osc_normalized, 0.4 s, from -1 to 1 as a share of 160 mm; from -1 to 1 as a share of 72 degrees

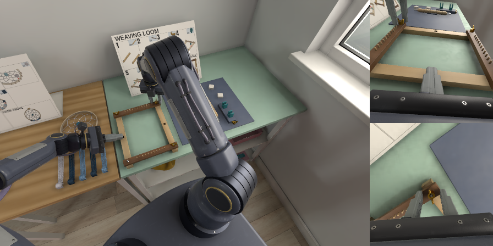R 587 -253 46, 0 0 -100, -68 -74 0, 34. L 508 -21 31, -16 -90 -41, -98 18 0, 0. Base. Head -35 56. Camera 29 -41 704, 46 -32 -83, -57 -82 0

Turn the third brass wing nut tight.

[0.004, -0.002, -0.004, 0.000, 0.000, 0.000, 1.00, 0.000, 0.000, 0.000, 0.000, 0.000, 0.000, 1.00, 0.000, 0.000, 0.000, 0.000, 0.000]
